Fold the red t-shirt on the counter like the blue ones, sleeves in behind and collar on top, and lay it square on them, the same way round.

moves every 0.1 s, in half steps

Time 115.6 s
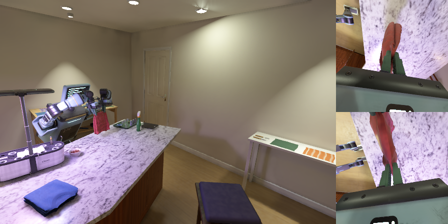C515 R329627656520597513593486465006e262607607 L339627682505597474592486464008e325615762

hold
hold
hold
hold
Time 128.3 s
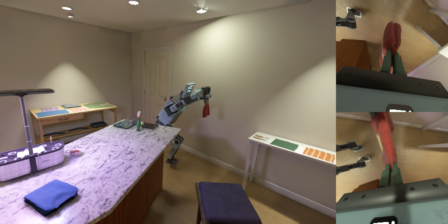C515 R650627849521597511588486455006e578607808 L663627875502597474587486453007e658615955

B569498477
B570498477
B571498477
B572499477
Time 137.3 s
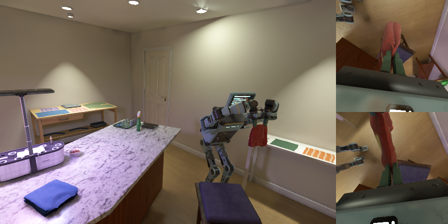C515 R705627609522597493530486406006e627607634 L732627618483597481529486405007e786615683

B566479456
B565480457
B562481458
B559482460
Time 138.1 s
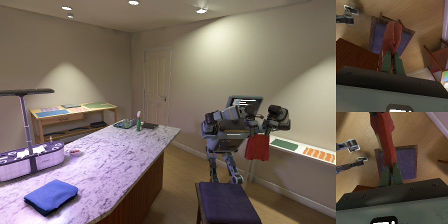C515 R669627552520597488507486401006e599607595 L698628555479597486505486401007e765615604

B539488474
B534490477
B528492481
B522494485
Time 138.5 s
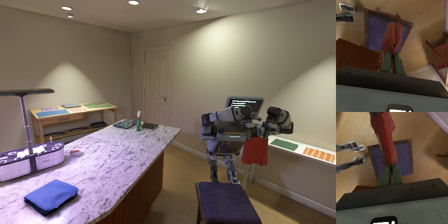C515 R657627538519597487501486401006e589607585 L685628539478597487499486401007e756615582

B517495489
B511497493
B505499497
B501501498
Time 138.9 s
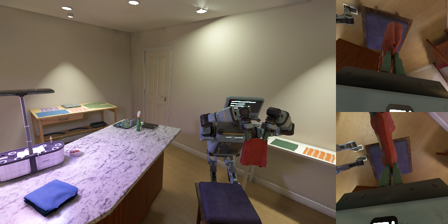C515 R653627535519597486499486401006e585607582 L682628535478597487497486401007e752615575

B500503497
B501505493
B502508489
B503511486
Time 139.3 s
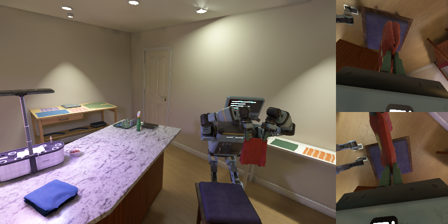C515 R653627535519597486496486401006e586607583 L681627534477597488494486401007e752615573

B504513483
B504515480
B505517477
B505519474
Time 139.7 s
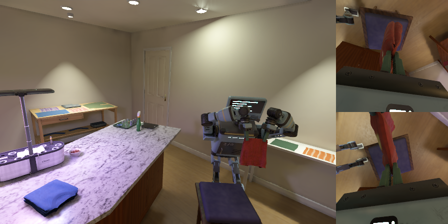C515 R651627534518597484490486401006e587607586 L680627532477597489488486402007e753615566

B506521471
B506524468
B507526466
B508527463
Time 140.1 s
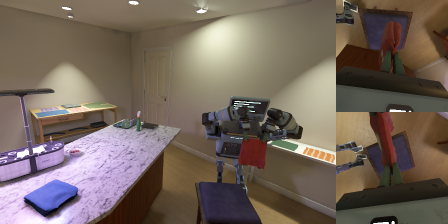C515 R649627533516597483480486403006e590607591 L677627528476597492478486403007e753615555

B508529461
B508530459
B509532457
B510533455
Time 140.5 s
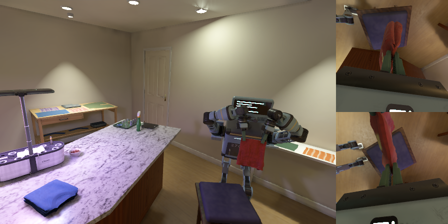C515 R645627533514597481468486406006e595607598 L672627524475597495466486407007e752615541

B510534453
B510536452
B510537451
B510537450
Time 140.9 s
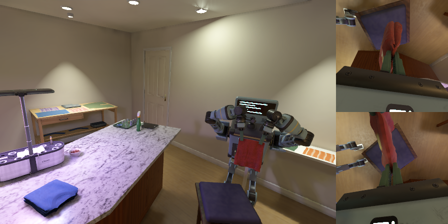C515 R641627533510597479454486412006e601607604 L667627520474597499452486413007e748615525

B511537449
B511538448
B511539447
B511539447
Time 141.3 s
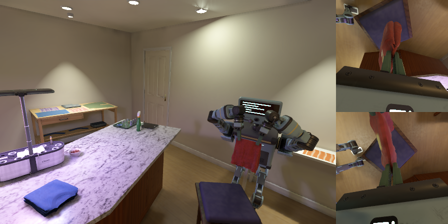C515 R637627533507597478442486420006e608607610 L660627517474597503440486421007e740615509

B512539448
B512539448
B511538448
B510538448
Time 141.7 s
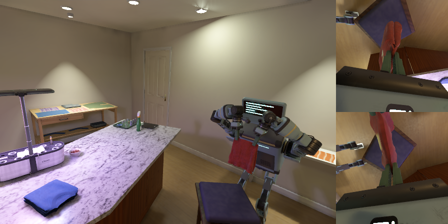C515 R632627534503597477428486432006e617607615 L652627514475597507427486433007e731615493

B510537449
B511537451
B511536452
B510535453
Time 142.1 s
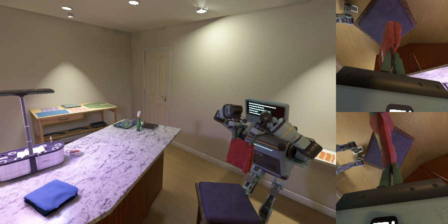C515 R629627536500597477419486443006e626607618 L645627512477597511418486445007e719615480

B509534454
B509532456
B509531458
B508529461
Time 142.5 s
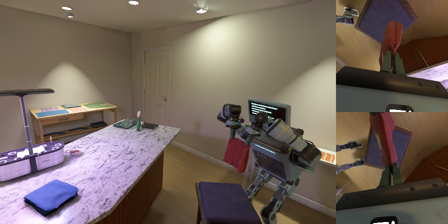C515 R625627538497597477412486455006e634607620 L639627513478597514411486457007e708615470

B507528463
B507526465
B507524467
B506522470
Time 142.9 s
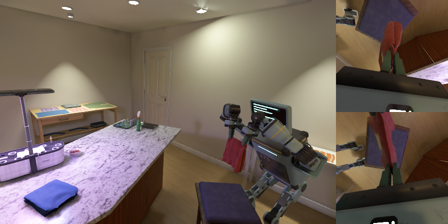C515 R624627539494597477408486463006e641607620 L635627513480597516407486465007e698615464

B505520473
B505518476
B504516479
B503513482
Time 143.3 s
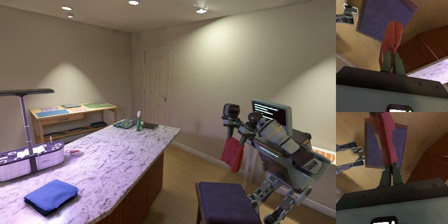C515 R622627541493597478405486470006e645607620 L631627514481597517405486472007e690615460

B503511485
B502509488
B502506491
B501504495
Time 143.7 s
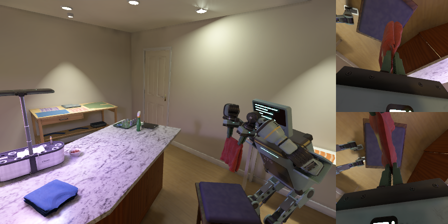C515 R621627542492597478404486474006e648607620 L629627514482597518404486476007e686615458

hold
B500502498
B499504494
B499508490
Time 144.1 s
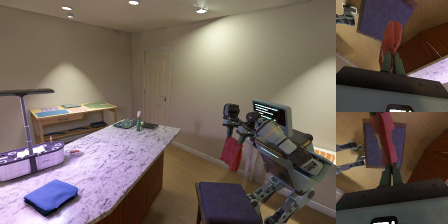C515 R621627542492597478404486475006e649607620 L629627515482597518404486477007e685615457

B499512486
B498515482
B498518478
B498521475
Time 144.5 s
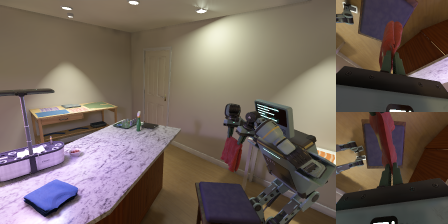C515 R623627543490597479403486480006e654607620 L629627515483597519403486482007e682615455

B498524471
B497526468
B497528466
B497530463
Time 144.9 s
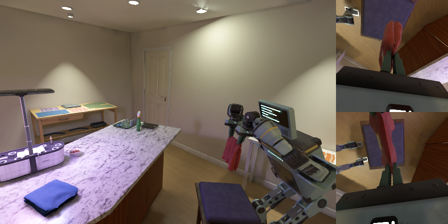C515 R626627545488597480401486491006e664607618 L629627517485597521401486493007e676615452

B497533460
B497534458
B497535457
B497537455
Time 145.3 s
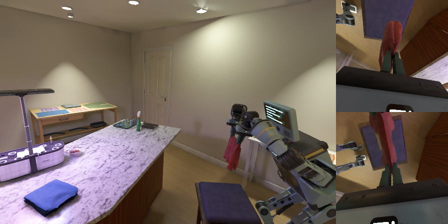C515 R629627547485597482401486504006e676607615 L629627519488597523401486506007e667615448

B496538454
B496538454
B497538453
B497538453
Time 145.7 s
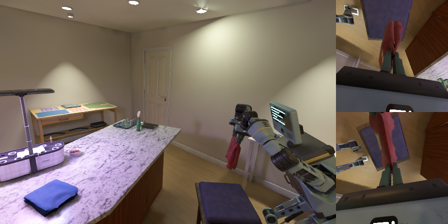C515 R634627549483597484403486519006e690607609 L629627521491597524403486520007e657615445

B497538453
B497538454
B497537456
B496535457
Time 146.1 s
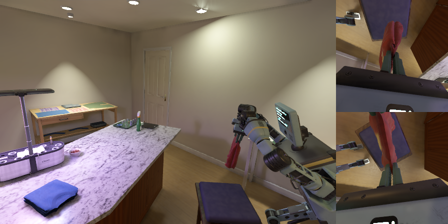C515 R638627550481597486406486530006e702607601 L629627522494597525406486532007e646615444

B497534459
B497532461
B497530463
B497528465
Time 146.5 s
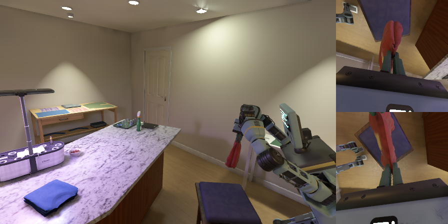C515 R642627550479597489411486543006e712607593 L630627524498597526412486545007e637615444

B497526469
B498523472
B498520475
B498517479
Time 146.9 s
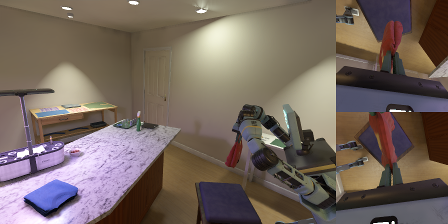C515 R645627550479597491415486550006e719607587 L630627525500597526416486552007e631615445

B498514483
B499511487
B499507491
B499504495
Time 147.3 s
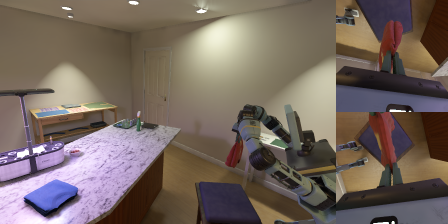C515 R646627550478597491417486553006e722607583 L631627526501597526418486555007e627615445

hold
hold
hold
hold
hold
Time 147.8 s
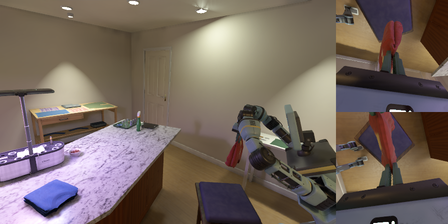C515 R646627550478597491417486553006e722607583 L631627526501597526418486555007e627615445

hold
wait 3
B500502500
B500506499
B501510499
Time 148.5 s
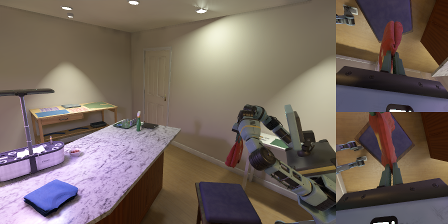C515 R645627549478597491417486554006e721607582 L630627525501597526418486555007e627615445

B501513499
B501515498
B501518498
B501521498
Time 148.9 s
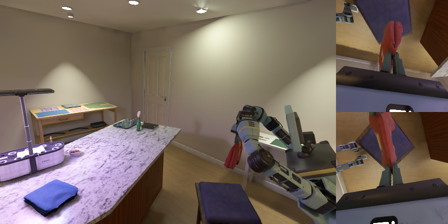C515 R641627544478597491417486554006e718607577 L626627520501597526418486556007e623615440

B502524498
B502527497
B502529497
B502531497
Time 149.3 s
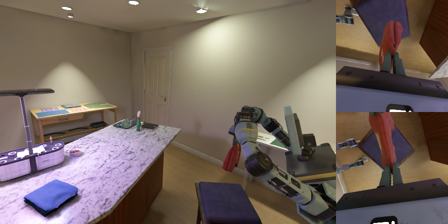C515 R634627535478597492417486555006e712607568 L619627511501597526419486556007e615615432

B502533497
B502534496
B503536496
B503537496
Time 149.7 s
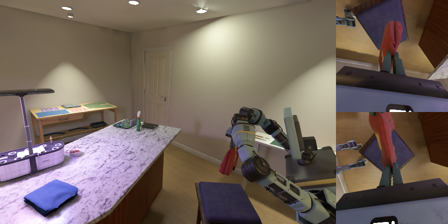C515 R626627523478597492418486556006e704607556 L610627500502597526419486557007e606615421

B503538496
B502538496
B502538496
B503538496
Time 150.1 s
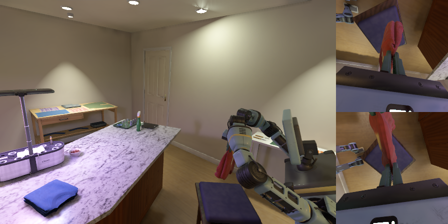C515 R616627511478597492419486557006e695607543 L601627488502597526420486558007e595615409

B503538496
B503537496
B502536496
B502535496
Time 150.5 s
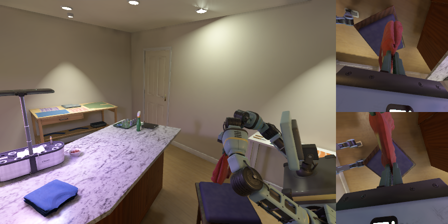C515 R607627500478597493420486558006e685607530 L591627476502597526421486559007e584615398

B502534497
B502532497
B502530497
B502528497
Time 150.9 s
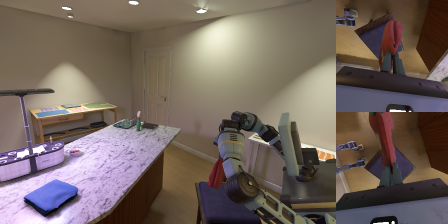C515 R599627490478597493420486558006e677607519 L582627467503597526421486560007e575615388

B502525497
B502523498
B501520498
B501517498
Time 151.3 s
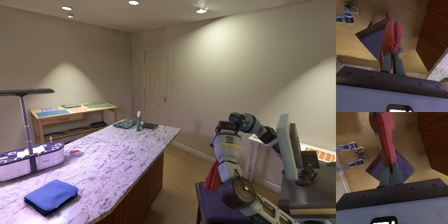C515 R593627483478597493421486559006e672607512 L576627460503597526422486561007e568615381

B501514498
B501511499
B501507500
B500504500
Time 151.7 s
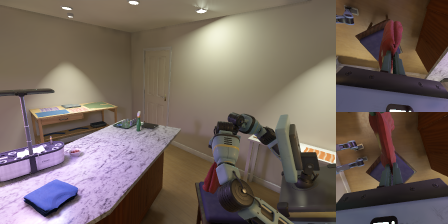C515 R590627480478597493421486559006e669607508 L574627457503597526422486561007e565615378

B501502500
B505503501
B511508503
B517513505
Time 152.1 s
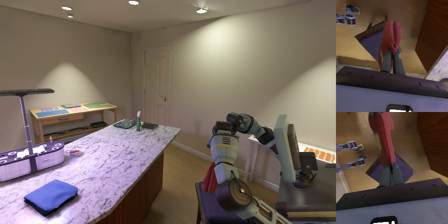C515 R588626480477597493420486559006e665607508 L572627457502597526422486561007e562615377

B523517506
B529521508
B534525510
B538529511
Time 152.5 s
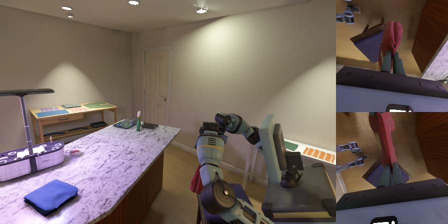C515 R567627477478597492419486557006e647607507 L551627454502597526420486558007e547615374

B542532512
B546534513
B548535513
B549536514
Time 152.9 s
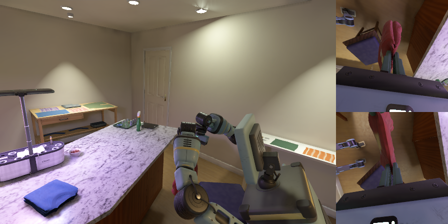C515 R538627472478597491417486553006e618607506 L523627448501597526418486555007e523615368

B550537514
B550538514
B549537514
B548535514
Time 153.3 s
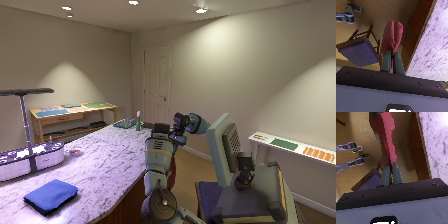C515 R510627466479597491415486550006e585607502 L496627441500597526416486552007e496615361

B546534513
B542532512
B538528511
B534525510
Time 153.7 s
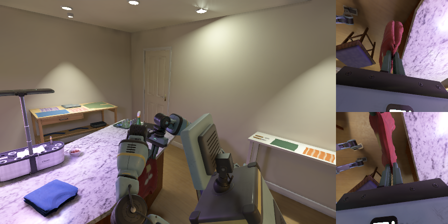C515 R481627458479597490413486546006e557607498 L468628433499597526413486548007e474615354

B529522508
B524517506
B518513505
B512509504
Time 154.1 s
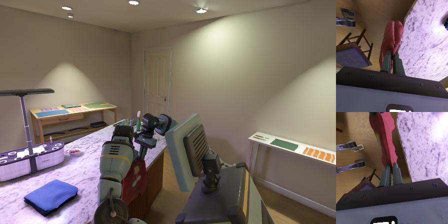C515 R468627455479597489412486545006e541607496 L456628430499597526413486547007e461615349

B506504502
B506501501
B514502502
B527505505
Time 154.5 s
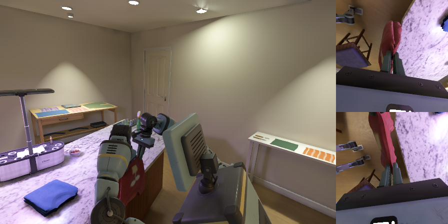C515 R464626455479597489412486544006e536607496 L452627430498597526412486546007e457615349

B539507507
B549509509
B556510510
B560511511
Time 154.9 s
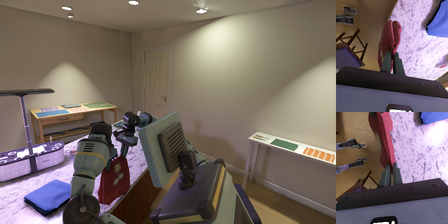C515 R439627459479597489410486542006e513607501 L428627432497597526411486543007e438615352

B561511511
B559511510
B554510509
B547508508
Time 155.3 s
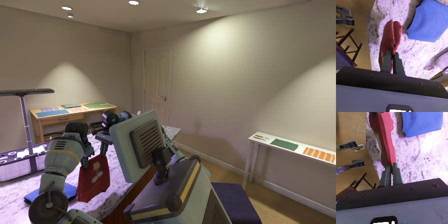C515 R411627462480597488409486539006e484607506 L401628435497597526410486541007e413615355

B537506507
B525505505
B512503503
hold
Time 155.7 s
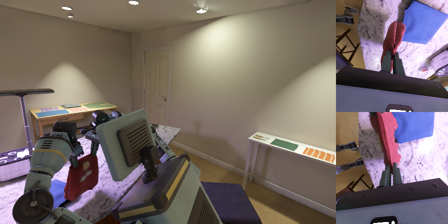C515 R401627462481597488408486538006e470607508 L390628436497597526409487540007e402615356

hold
hold
hold
hold
